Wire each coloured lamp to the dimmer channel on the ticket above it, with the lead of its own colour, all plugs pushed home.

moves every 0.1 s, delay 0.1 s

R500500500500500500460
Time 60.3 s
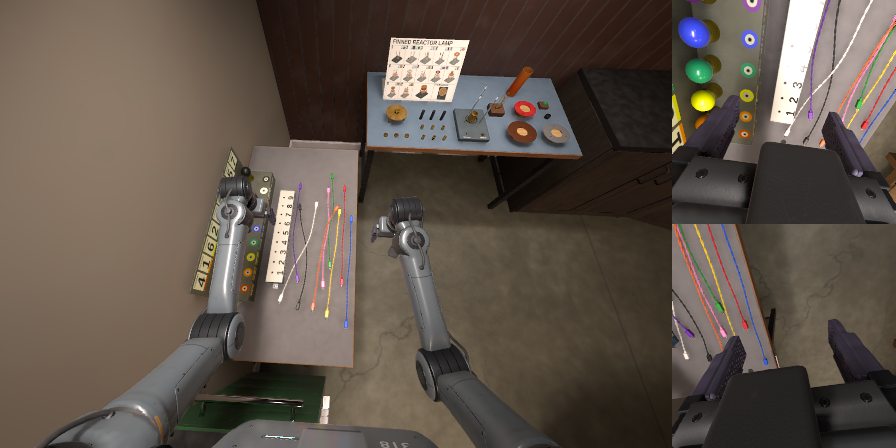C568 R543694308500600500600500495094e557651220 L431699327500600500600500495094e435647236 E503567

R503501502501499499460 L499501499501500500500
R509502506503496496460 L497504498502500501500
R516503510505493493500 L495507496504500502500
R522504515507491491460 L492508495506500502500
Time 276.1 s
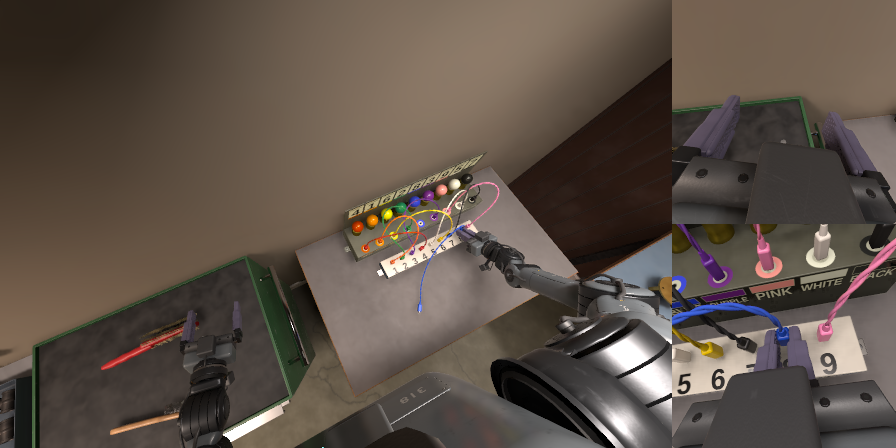C568 R624735334468562571591499542013e628623254 L420664256473540587596518522094e469630125 E475568

R498515493496500499500
R498515492495500498500
hold
R498512492496500499500
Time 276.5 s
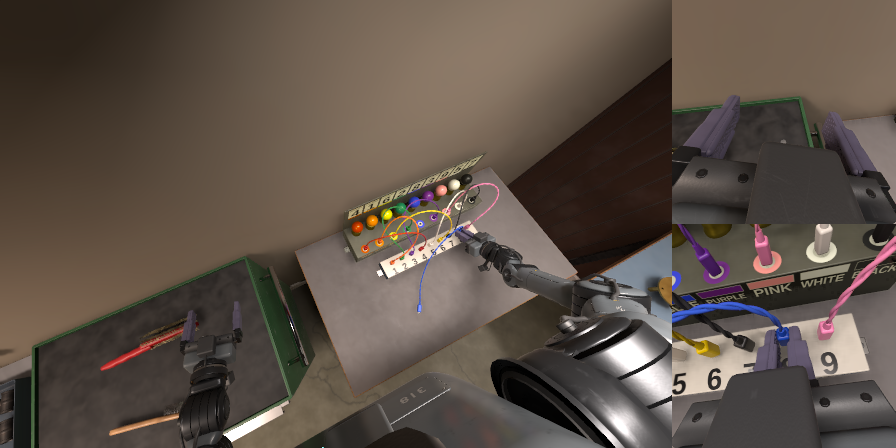C568 R624737334468563571591499542013e627625254 L420665256473540587596518522094e469631125 E475568

R499507495498500500500
R499502498500500500500
R500501499
R500501499499500500500
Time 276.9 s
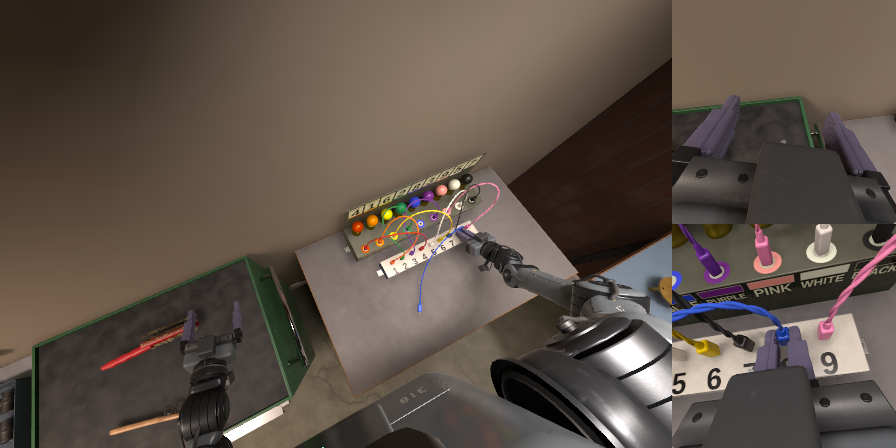C568 R624737334467562571591499542013e627625254 L420664256473540587596518522094e469631125 E475568

hold
hold
R500501498500500500513
hold
hold
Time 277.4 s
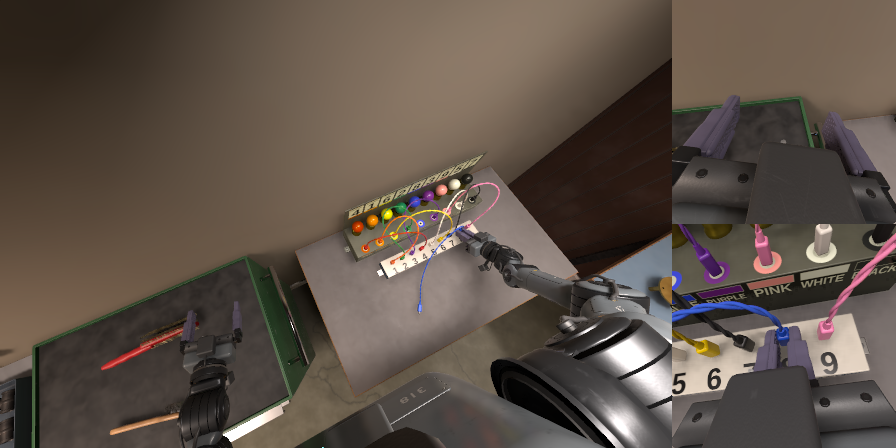C568 R624737334467562571591499542013e627625254 L420664256473540587596518522094e469630125 E475568

R500501499499500500500
hold
hold
hold
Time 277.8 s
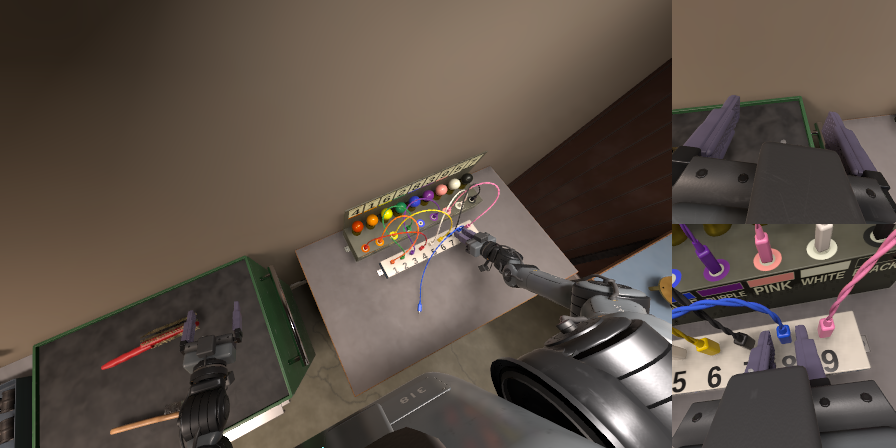C568 R624737334467563571591500542026e627625254 L420664256473540587596518522094e469630125 E475568

hold
R503494491497502499500e513484503
R506488481492504497500e527466503
R507481471488506496500e532450505
R501476464486507495500e529441513
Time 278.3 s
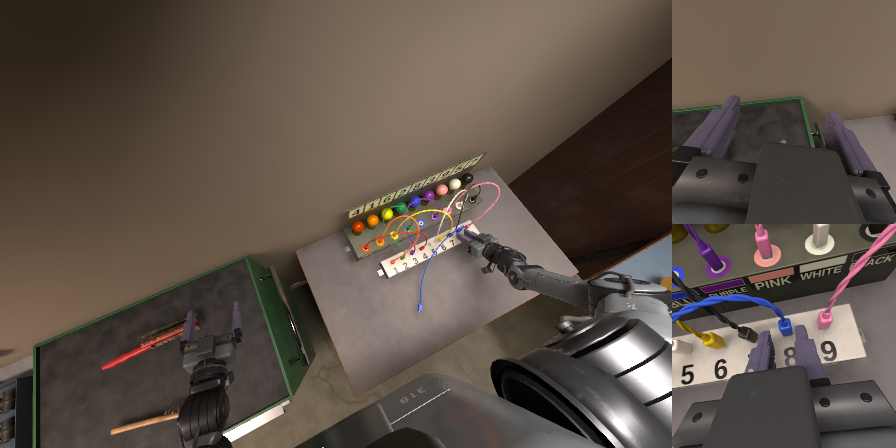C568 R626735329471567568592500539026e633617255 L420664256473540587596518522094e469630125 E475568

R492476459484507495500e521441519
R484478458484507495500
R479482458484507495500
R475487459483507496500
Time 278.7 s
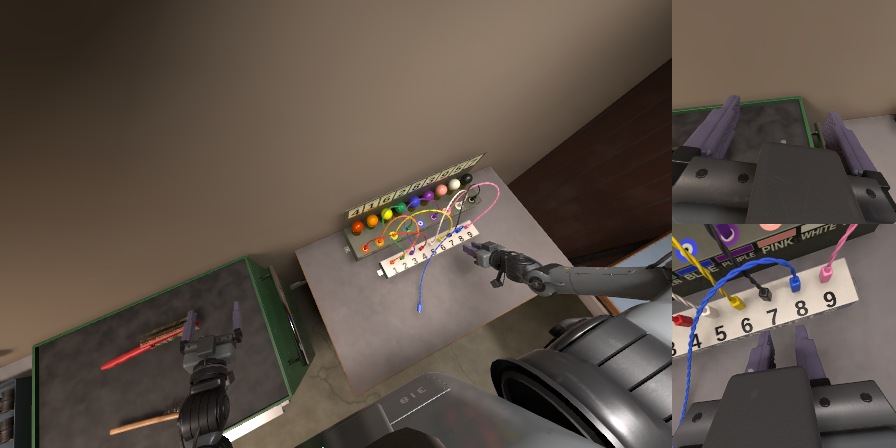C568 R623724312484583553596500528026e642592262 L420664256473540587596518522094e469630125 E475568

R472491461483507497500
R471494462483507497500
R470497463483508498500
R469500465483508498500
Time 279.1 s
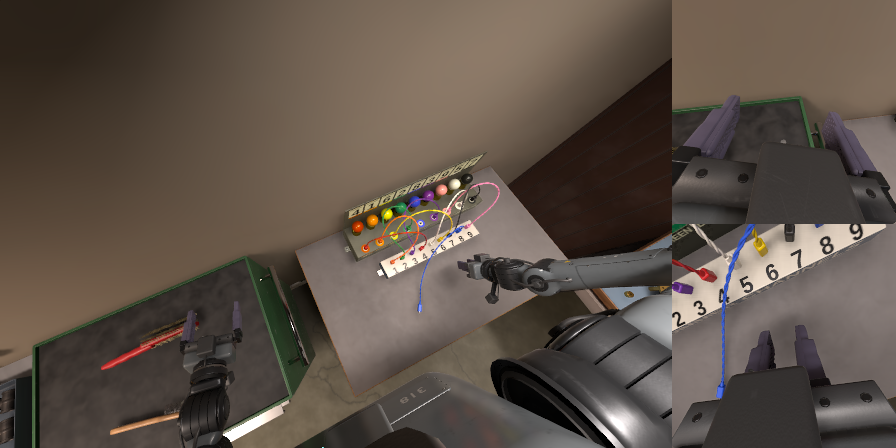C568 R612719294495595531598500518026e642581269 L420664256473540587596518522094e469630125 E475568

R469504467483507498500
R469507469483507499500
R470509471482508500500
R472511472482508500500
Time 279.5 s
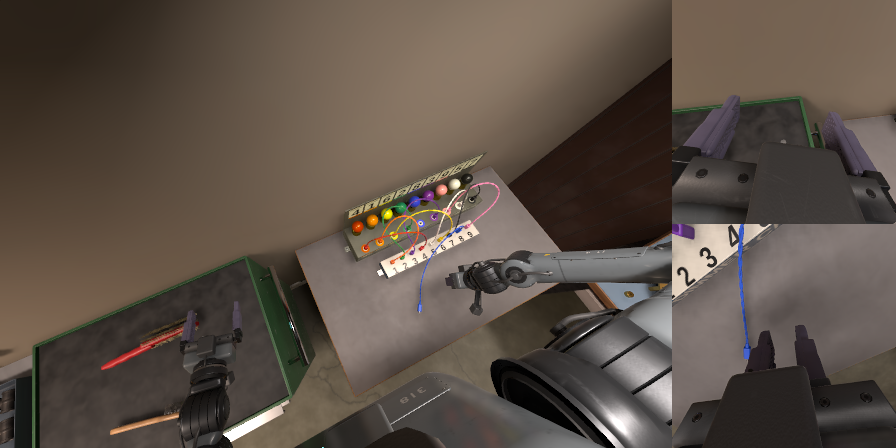C568 R599720278500600506600500506026e642587268 L420664256473540587596518522094e470630125 E475568

R473514475483508500500
R473517476483508501500
R476520479482508501500
R480523482482507501500
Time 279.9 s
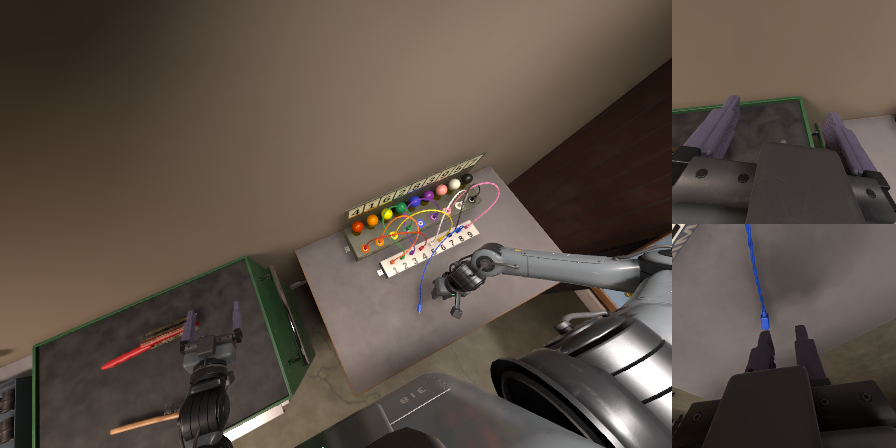C568 R587726267499598480600500494026e637604263 L420664256473540587596518522094e470630125 E475568

R483526486483507502500
R487527490484507503500
R493523494487506502500
R497518497490504501500
